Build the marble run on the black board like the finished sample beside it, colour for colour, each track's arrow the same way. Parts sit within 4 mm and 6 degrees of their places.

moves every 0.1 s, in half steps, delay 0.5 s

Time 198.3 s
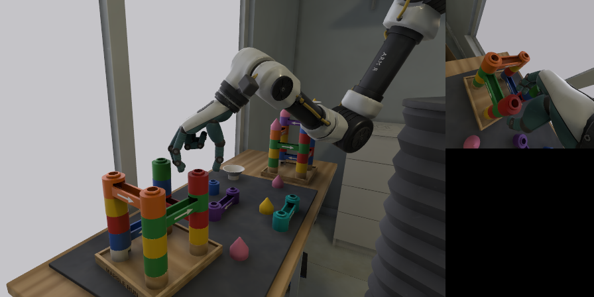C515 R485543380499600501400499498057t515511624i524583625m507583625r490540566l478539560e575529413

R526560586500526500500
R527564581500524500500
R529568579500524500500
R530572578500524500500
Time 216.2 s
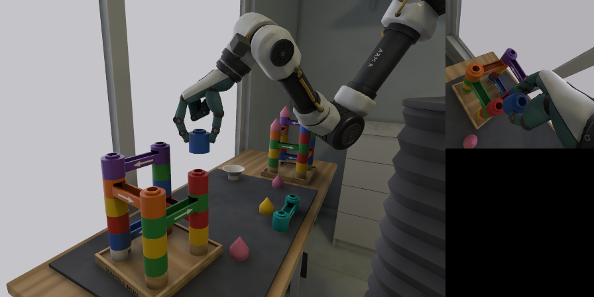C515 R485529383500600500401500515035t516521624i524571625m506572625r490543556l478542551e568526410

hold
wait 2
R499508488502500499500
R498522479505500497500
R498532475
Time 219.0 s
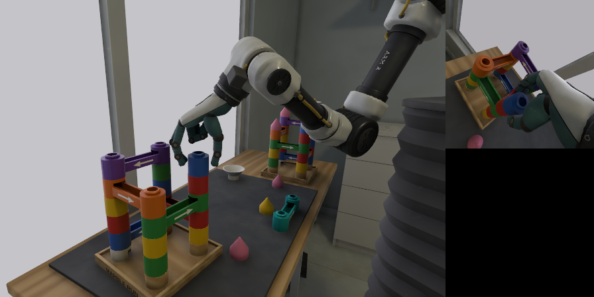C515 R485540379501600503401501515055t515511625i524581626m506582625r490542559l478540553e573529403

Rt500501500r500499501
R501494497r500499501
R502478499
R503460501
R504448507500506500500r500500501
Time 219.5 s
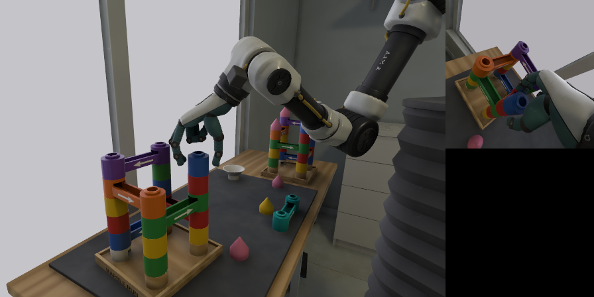C515 R485540379501600503401501515057t515511625i524583625m506583625r490541565l478539559e573529403

R511450517500514500500
R520472534500530500500
R534500547498544501500
R541530545498554501500
R544548533500558500500
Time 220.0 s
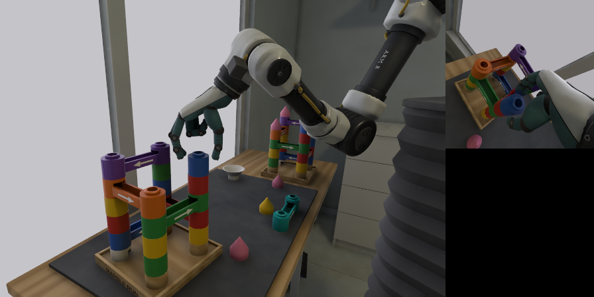C515 R485536380501600503401501515056t515511625i524583625m506583625r490540565l478539559e572528403

R544568519500558500500
R542578506501558502500
R542588494501558502500
R539590484500556500500
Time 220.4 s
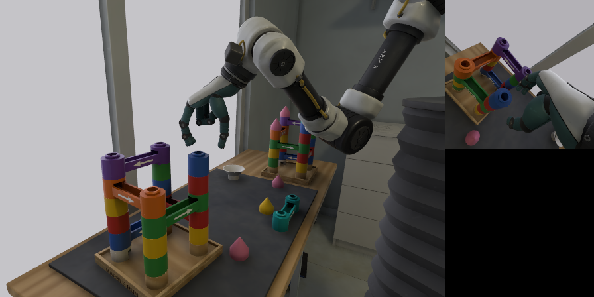C515 R489532387501600502407501537056t515511625i524583625m506583625r490540566l478539559e571528405

R537596476500554500500
R535596470498552501500
R533592466499548503500
R528584467501542502500
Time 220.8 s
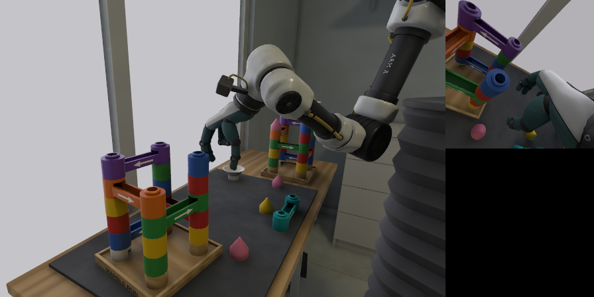C515 R497547390501600501429500571056t515511625i524583625m506583625r490540566l478539559e580531402

R522566471501532502500
R513544480500522500500
R507518488498512501500
hold
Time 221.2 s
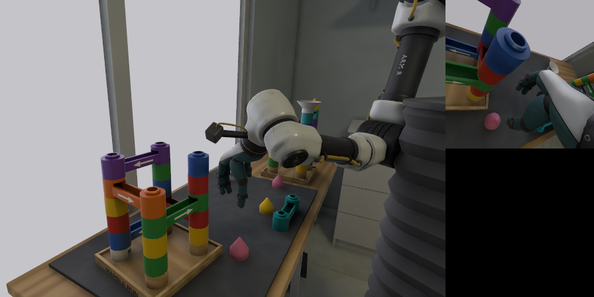C515 R505566386501600500459500591056t515511625i524583625m506583625r490540566l478539559e587533393

hold
hold
hold
hold
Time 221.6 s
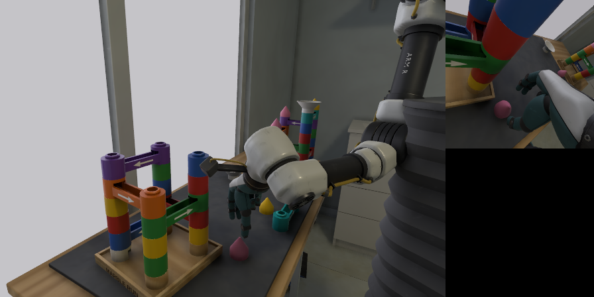C515 R508578381500600501479499598056t515511625i524583625m506583625r490540566l478539559e588532386

R500498500
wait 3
R502518499
R502540499
R503554501
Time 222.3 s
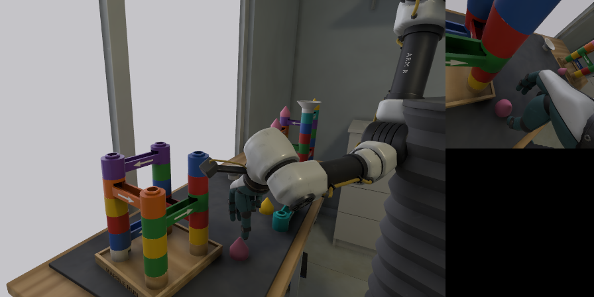C515 R508579381500600500480500598056t515511625i524583625m506583625r490540566l478539559e588532386

R502552499
R502544499
R502536499
R502524499
R502514499
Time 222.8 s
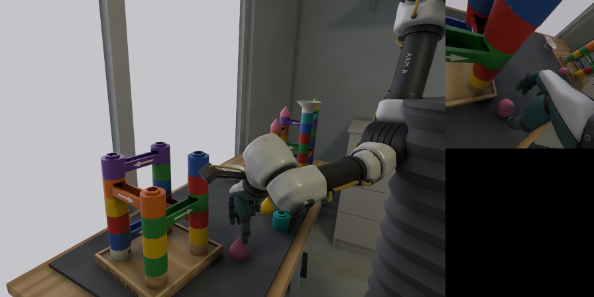C515 R508583381500600500480500598056t515511625i524583625m506583625r490540566l478539559e588532386

R501506497
hold
hold
hold
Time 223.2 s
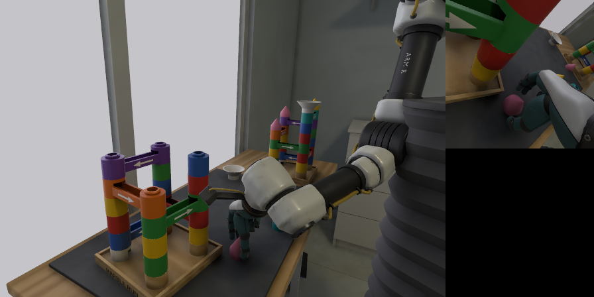C515 R508592381500600500480500598056t515511625i524583625m506583625r490540566l478539559e587532386

Rt500511500i500488500m500488500
hold
Rt500503500i500496500m500496500
Rt500508498i499498499m500497498r500500499
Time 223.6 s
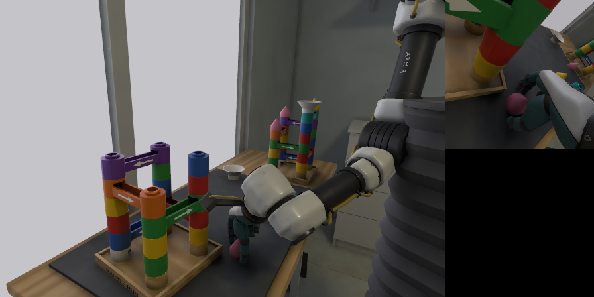C515 R508595381500600500480500598056t515511625i524583625m506583625r490540566l478539559e587531386

Rt501519496i499493498m500493497r500500497l501500498
Rt502529492i499486497m500487496
R500488500t503528492i499486497m499486496r500500497l501500497
R500472500t503528491i498484496m499484495r500500497
R502444499500498500500t502527492i498485497m499485496r500500497l500500498
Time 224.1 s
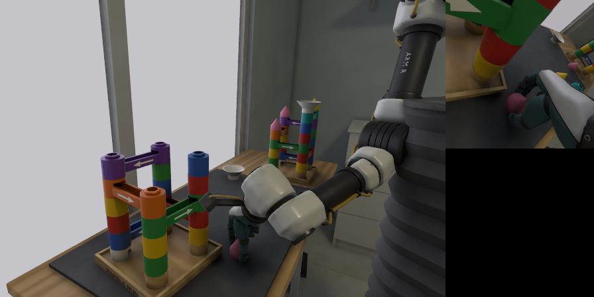C515 R508595381500600500480500598041t515518625i524574626m506574626r490540566l478539559e587531386

R502418499500496500500t502525493i498486497m500486496r500500497l500500498
R503398498500492500500t501523494i499487498m500487497r500500497l500500498
R502388496500488500500t501521495i499489498m500489497l500501498
R501382494502482499500t501519495i499490498m500490497r500501497l500501498
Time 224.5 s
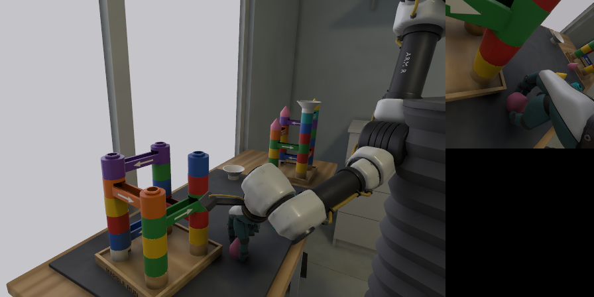C515 R508594381500600500480500598036t515522624i524573625m506573625r490540563l479539557e587531386

R497382492502476499500t500516496i499491498m500492497l500501498
R493382490500470500500t500514497i499492499l500501498
R488384489500466500500m500492498r499501499
R484388487500460500500t501516497i499492498l500501499
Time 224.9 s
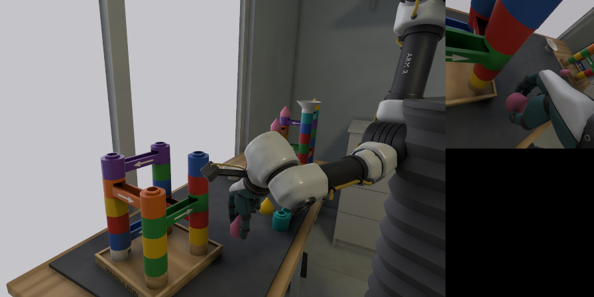C515 R508577381500600500476500597036t515521624i524573625m506573625r490540559l479540554e589532386

R477390484500456500500r499501499
R467400479500454500500
R454406473501452502500
R440424468501454502500
